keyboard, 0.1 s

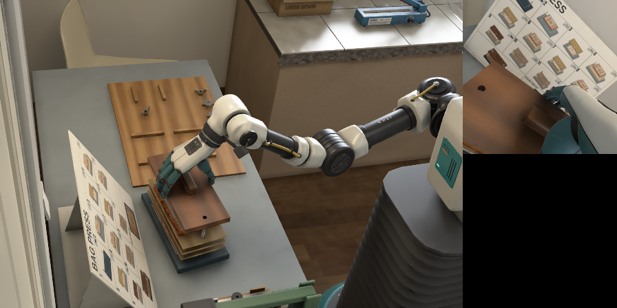R 21 1097 1082, 2 100 0, -90 2 -43, 96, tips 16 -16 120, 21 111 121, 4 111 123, -12 110 120, -28 104 102. Base. Camera 1251, 8 67 74, 99 -12 0

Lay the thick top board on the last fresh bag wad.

> f3 x1
